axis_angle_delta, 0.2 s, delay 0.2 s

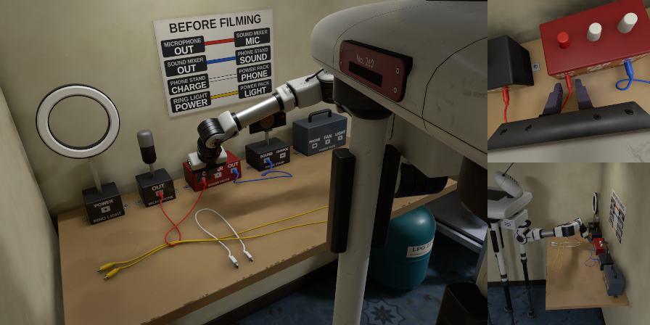R 673 425 65, 49 20 -85, 38 -93 0, 25. Base. Camera -315 352 583, 90 -5 -44, -9 -99 -7

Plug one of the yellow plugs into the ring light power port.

position: -5.9 0.2 4.0; rotation: 0.00 0.01 -1.00 19.6
